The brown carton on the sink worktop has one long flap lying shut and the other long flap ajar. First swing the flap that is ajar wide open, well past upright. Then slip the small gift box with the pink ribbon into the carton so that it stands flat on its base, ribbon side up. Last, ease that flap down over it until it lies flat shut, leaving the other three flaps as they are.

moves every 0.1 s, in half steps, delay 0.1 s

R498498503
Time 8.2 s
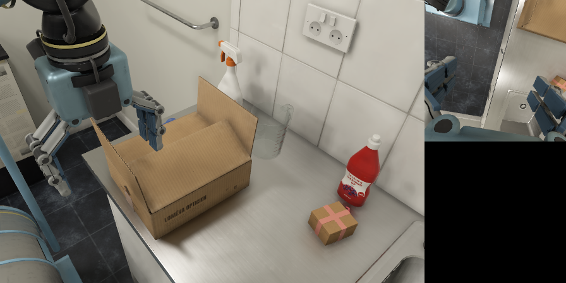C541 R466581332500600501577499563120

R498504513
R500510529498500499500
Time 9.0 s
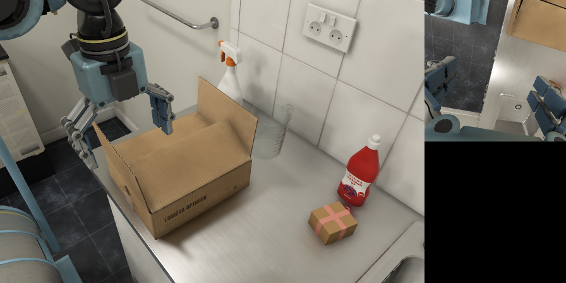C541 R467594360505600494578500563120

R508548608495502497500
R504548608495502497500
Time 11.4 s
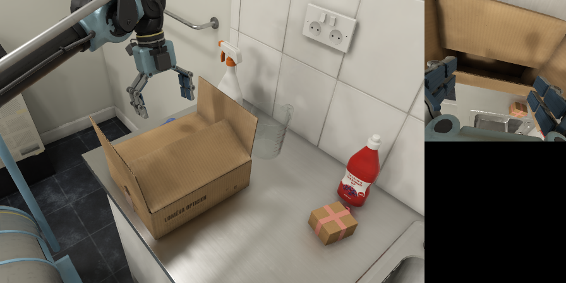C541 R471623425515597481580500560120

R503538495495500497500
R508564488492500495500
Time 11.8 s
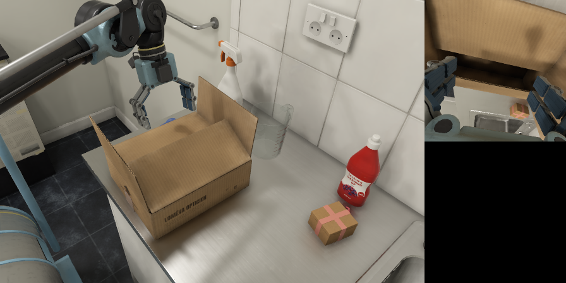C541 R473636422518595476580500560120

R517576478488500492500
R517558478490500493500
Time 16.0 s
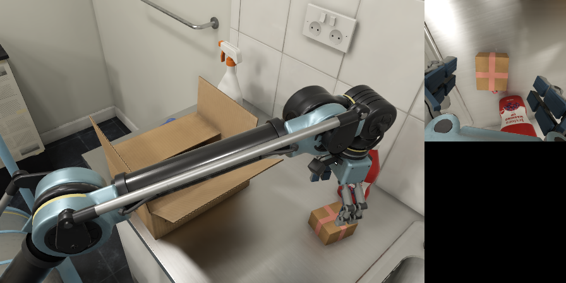C541 R572656376500600499477501597120

R504506501500498500500
hold
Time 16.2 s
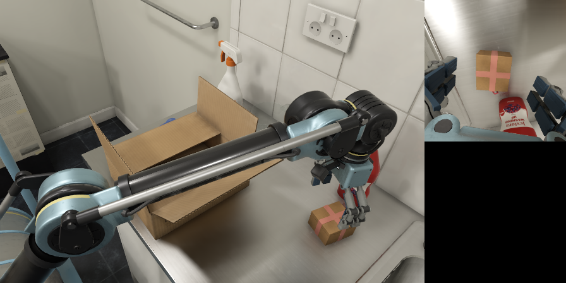C541 R572657376500600499476501597120

hold
hold
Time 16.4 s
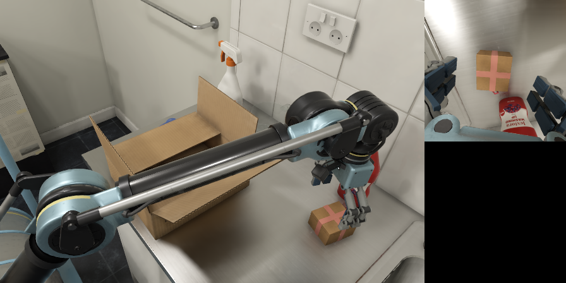C541 R572657376500600499476500597120

hold
R496498502
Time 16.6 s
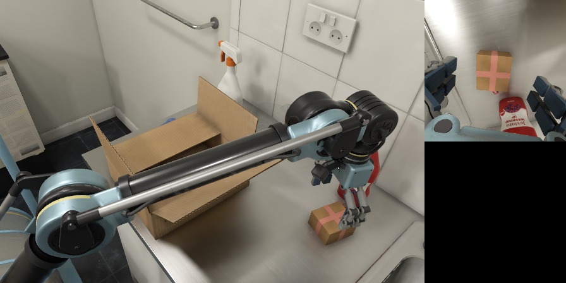C541 R572657376500600499476501597120

R496496502
hold
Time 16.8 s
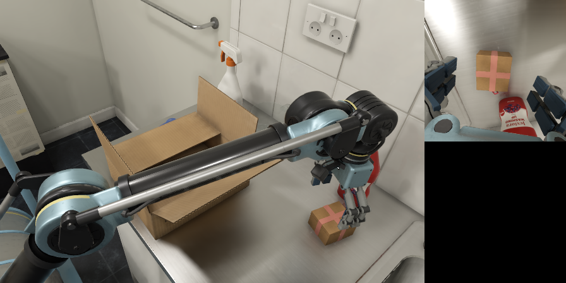C541 R572657376500600499476501597120

R499498502
hold
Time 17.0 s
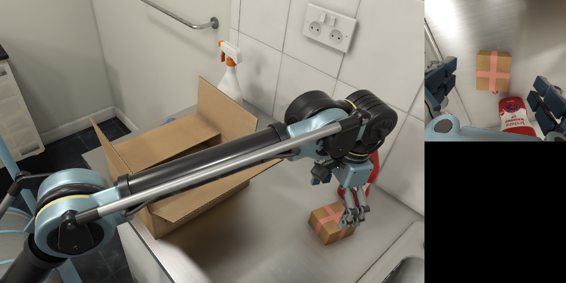C541 R572657376500600499476501597120

hold
R503508502500496500500
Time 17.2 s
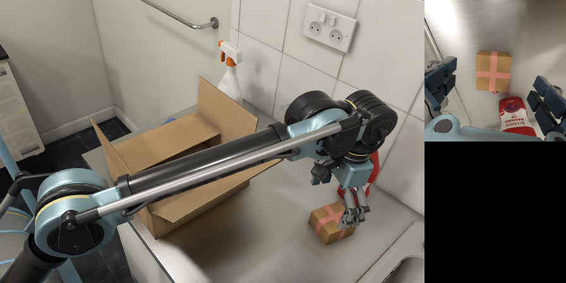C541 R572657376500600499476501597120

R508522503500490500500
R515542503500486500500
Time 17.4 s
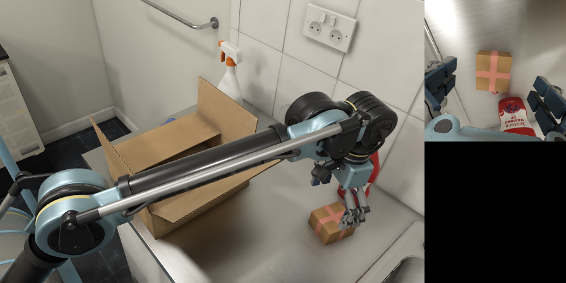C541 R573659376500600499473500596120

R518554502500484500500
R518560505501484498500
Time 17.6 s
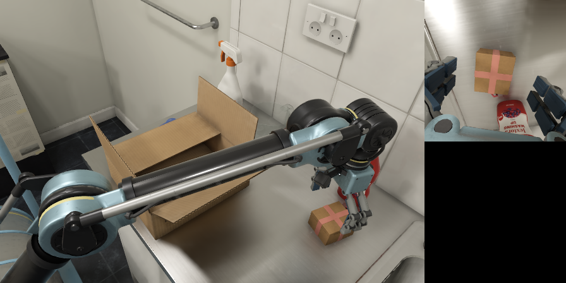C541 R576666376500600500466500594120

R513554506501488498500
R508544505500492500500
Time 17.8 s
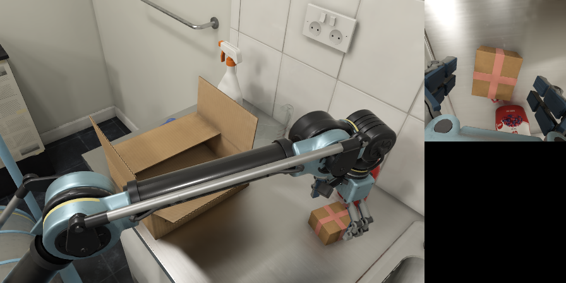C541 R577672377500600500462500593120

R505532503500494500500
R502516501
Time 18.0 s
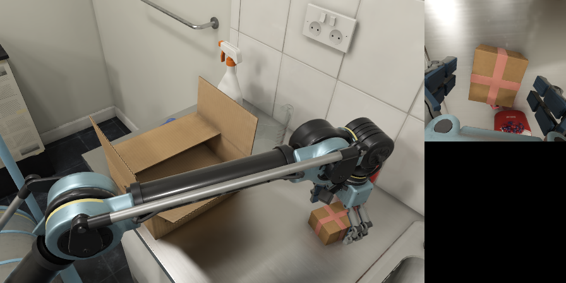C541 R577675377500600500461500592120

R499504502
hold
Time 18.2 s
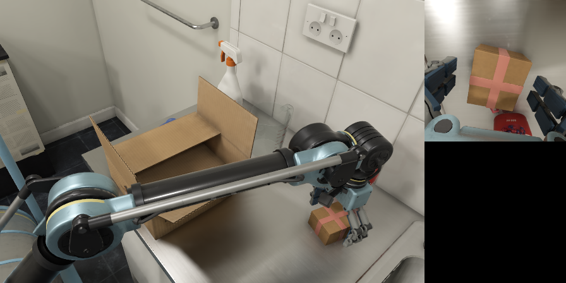C541 R577675377500600500461500592120

R499498502500500500460
R499498502500500500460
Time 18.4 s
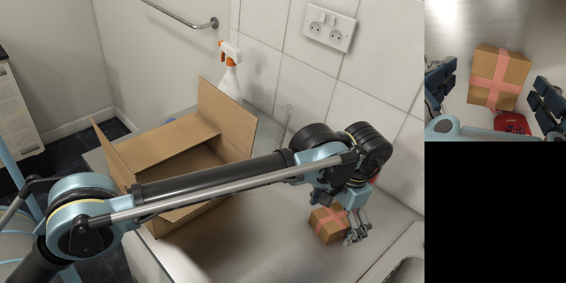C541 R577675377500600500461500592117

R499498502498500499460
R498498503498500499465
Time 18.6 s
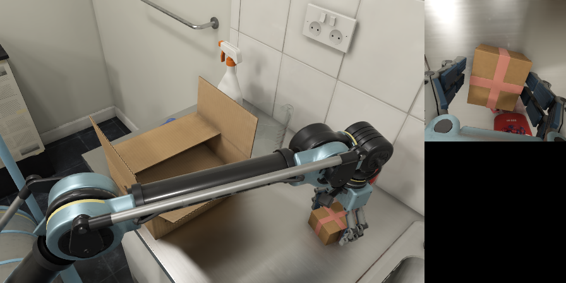C541 R578675377500600500461500592079

hold
hold
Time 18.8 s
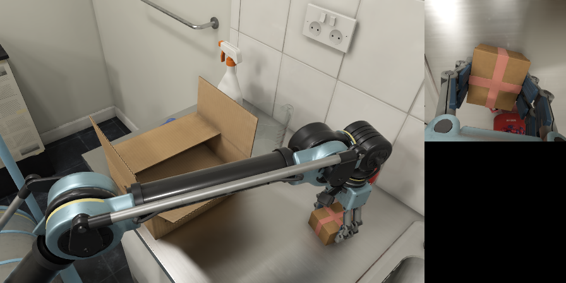C541 R577675377501600500461501592072

hold
hold
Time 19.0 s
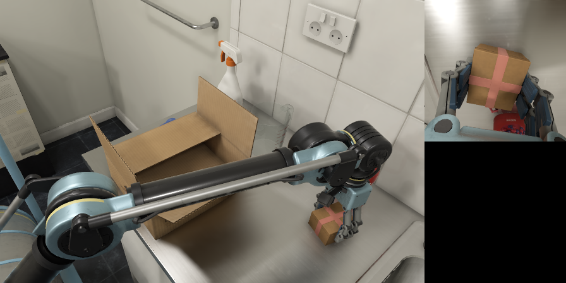C541 R577675377501600500461501592072

R497482501501502503490
R493462500501504503500
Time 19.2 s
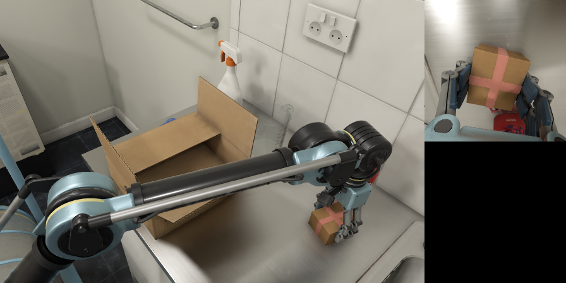C541 R577674377500600500461500592072

R478434497499512502500
R463416498500520500500
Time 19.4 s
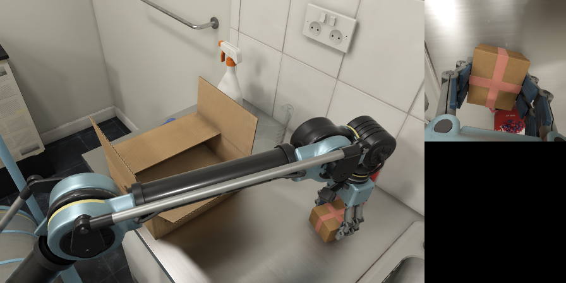C541 R576668376499600500464500593071

R453402498500526500500
R450398496500528500500
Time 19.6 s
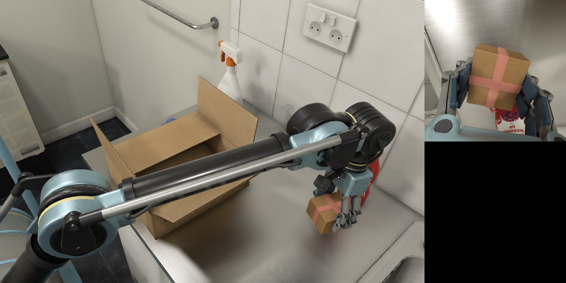C541 R571658376499600500473500596071

R447396497500530500500
R446398498500530500500
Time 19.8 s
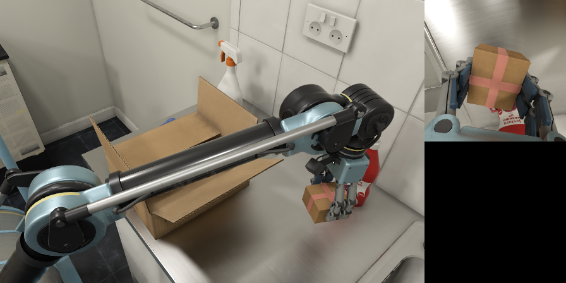C541 R566648375499600500483500599071

R443400503500530500500
R438404507500530500500
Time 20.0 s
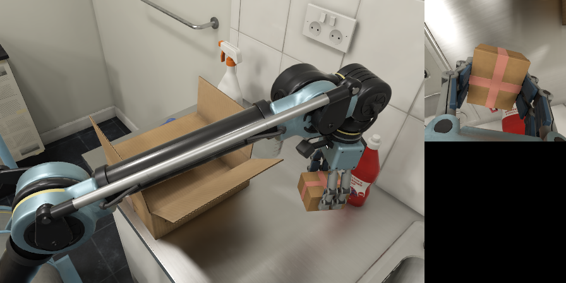C541 R561637375499600500494500600071

R429410513500534500500
R420420520499536502500
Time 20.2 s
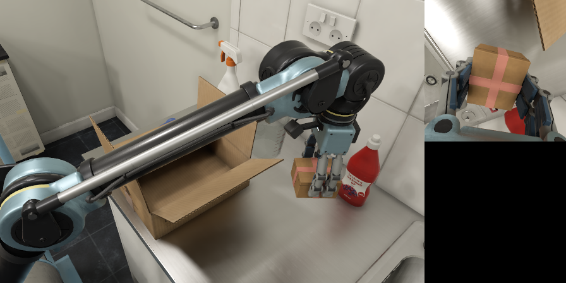C541 R554628376499600500506500600071

R409436529499536502500
R403456539500536500500
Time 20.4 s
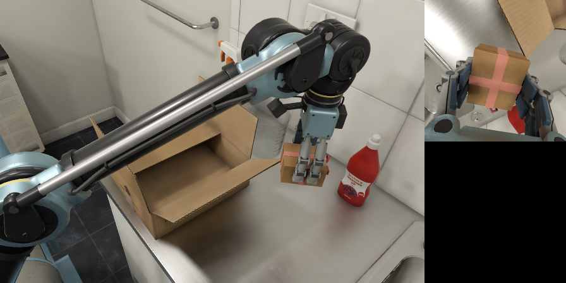C541 R542620380499600500522500597071

R398476546498536499500
R396492549500536500500
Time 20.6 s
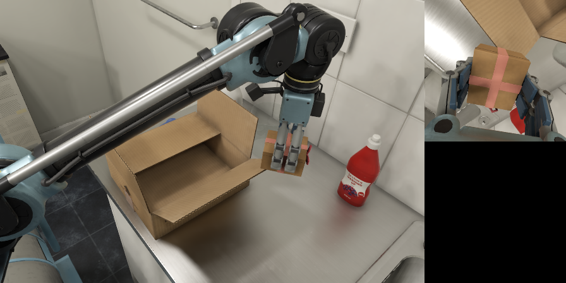C541 R534618383500600500532500595071

R398510550500534500500
R399520549500534500500
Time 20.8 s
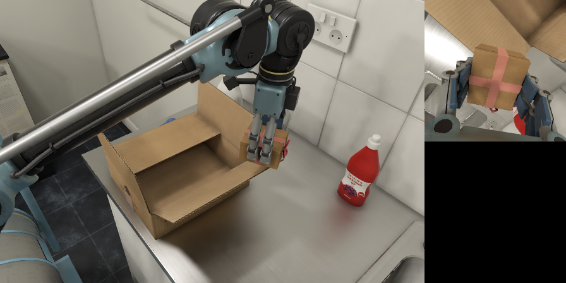C541 R524619388500600500544500590071

R403534546499534502500
R404546545499532502500
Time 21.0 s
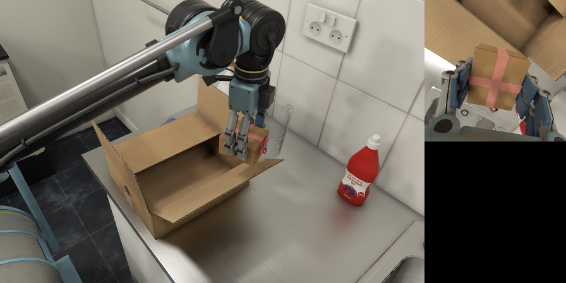C541 R514622393500600499555501584071

R409556541502532501500
R411560537502532501500
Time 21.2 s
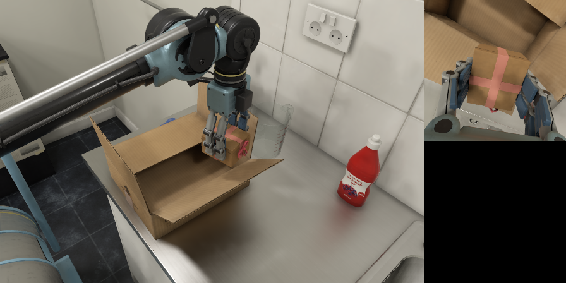C541 R502630398500600499566500575071

R418562535502530501500
R424560532499526502500
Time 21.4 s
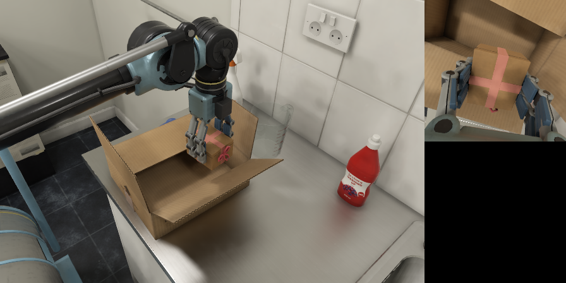C541 R493636401500600500574500567071

R441548524501520503500
R462532518502514501500
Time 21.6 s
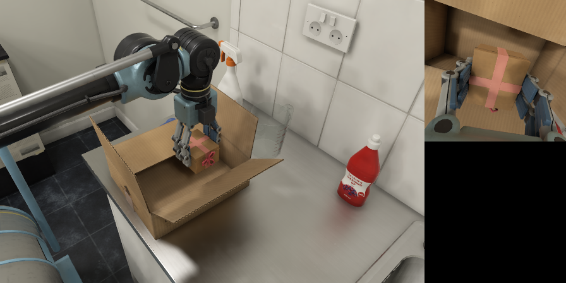C541 R489640403500600499578501563071

R482516510502508501500
hold
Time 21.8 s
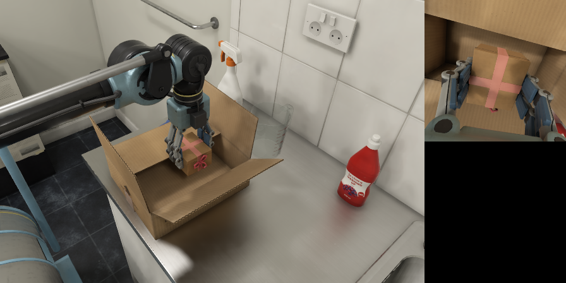C541 R487642404500600500580500560071

R498498503
hold
